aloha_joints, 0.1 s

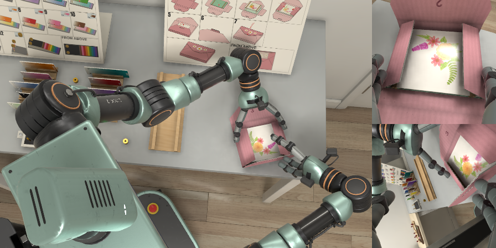R joints 31 -2 63 58 -105 86, 528 -26 139, -23 83 -51, 13 -49 -86, 107, tips 0 -63 145, 12 62 146, -12 61 147. L joints 34 0 45 46 -92 -21, 546 70 30, -16 -72 -67, -96 27 -7, 126, tips 0 75 146, 12 -74 146, -12 -74 146. Torso joints 775. Base. Camera 148 -126 1308, 16 25 -95, 85 -53 0
[0.598, 0.003, 0.792, 0.810, -1.604, -0.370, 1.00, 0.000, 0.075, 0.146, 0.012, -0.074, 0.146, -0.012, -0.074, 0.146, 0.549, -0.035, 1.094, 1.010, -1.827, 1.506, 0.85, 0.000, -0.063, 0.145, 0.012, 0.062, 0.146, -0.012, 0.061, 0.147, 0.775, 0.000, 0.000, 0.000]

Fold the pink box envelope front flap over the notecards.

[0.597, 0.003, 0.793, 0.810, -1.602, -0.372, 1.00, 0.000, 0.073, 0.147, 0.012, -0.074, 0.146, -0.012, -0.072, 0.147, 0.552, -0.040, 1.096, 1.007, -1.825, 1.510, 0.84, 0.000, -0.063, 0.145, 0.012, 0.060, 0.146, -0.012, 0.062, 0.147, 0.775, 0.000, 0.000, 0.000]
